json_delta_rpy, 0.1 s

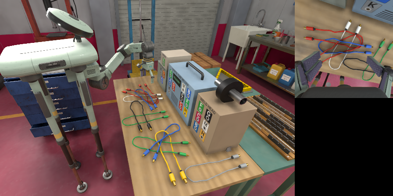R 550 -163 990, 0 0 -100, 0 -100 0, 120. Base. Camera 18 -1069 1549, 42 71 -57, 86 -50 0

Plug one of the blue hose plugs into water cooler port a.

{"arm": {"position": {"x": -0.7, "y": -4.9, "z": -4.0}, "rotation": {"roll": 0.0, "pitch": -0.7, "yaw": -3.5}, "grip": 0.67}, "base": {"forward": 0.3, "left": 0.2, "turn_left": 0.0}}
